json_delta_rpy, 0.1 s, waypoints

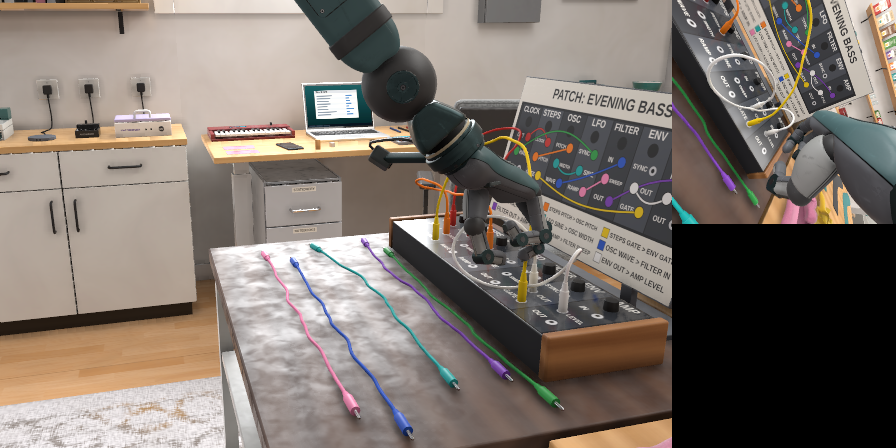R 575 -411 939, -6 -32 -94, 96 -27 3, 8, tips 18 30 106, 18 64 108, 7 44 74. Camera -10 -821 1188, 61 75 -28, 77 -63 -1

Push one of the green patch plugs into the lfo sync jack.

{"arm": {"position": {"x": -17.5, "y": -37.3, "z": -20.0}, "rotation": {"roll": 3.5, "pitch": 0.6, "yaw": -7.0}, "grip": 0.08, "thumb": {"thumb_x": 0.1, "thumb_y": -0.2, "thumb_z": 0.0}, "index": {"index_x": -0.6, "index_y": -1.5, "index_z": -0.4}, "middle": {"middle_x": 0.0, "middle_y": 0.1, "middle_z": -0.6}}}
